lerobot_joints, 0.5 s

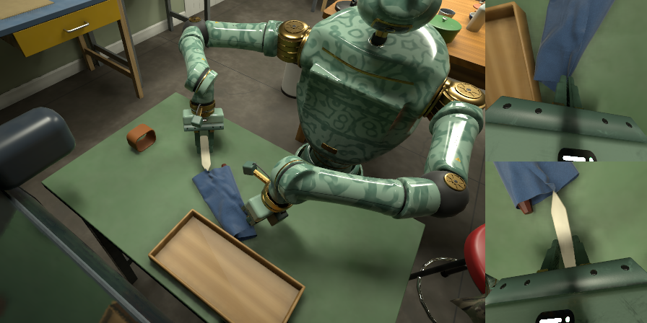R joints 94 69 -77 121 -123 94 -23, 497 -282 858, 19 18 -96, 71 -70 1, 25. L joints 104 11 -86 73 -115 89 -74, 609 -28 871, 8 -30 -95, -94 30 -18, 2. Torso joints 188. Base. Camera 932 126 1505, -55 -34 -76, -59 80 7
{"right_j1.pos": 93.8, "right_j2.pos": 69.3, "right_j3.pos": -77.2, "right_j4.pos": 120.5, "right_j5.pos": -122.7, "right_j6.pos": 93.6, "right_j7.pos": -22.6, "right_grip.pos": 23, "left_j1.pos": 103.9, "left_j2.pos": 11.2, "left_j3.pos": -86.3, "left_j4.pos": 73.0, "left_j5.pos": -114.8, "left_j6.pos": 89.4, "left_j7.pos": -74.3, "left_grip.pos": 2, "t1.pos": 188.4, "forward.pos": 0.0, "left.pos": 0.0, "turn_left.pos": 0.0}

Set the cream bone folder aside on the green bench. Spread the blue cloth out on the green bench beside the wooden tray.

{"right_j1.pos": 92.9, "right_j2.pos": 89.6, "right_j3.pos": -75.0, "right_j4.pos": 120.2, "right_j5.pos": -110.2, "right_j6.pos": 94.0, "right_j7.pos": -56.0, "right_grip.pos": 0, "left_j1.pos": 104.4, "left_j2.pos": 10.9, "left_j3.pos": -86.2, "left_j4.pos": 72.3, "left_j5.pos": -114.6, "left_j6.pos": 89.7, "left_j7.pos": -74.7, "left_grip.pos": 5, "t1.pos": 188.5, "forward.pos": 0.1, "left.pos": 0.1, "turn_left.pos": 0.0}
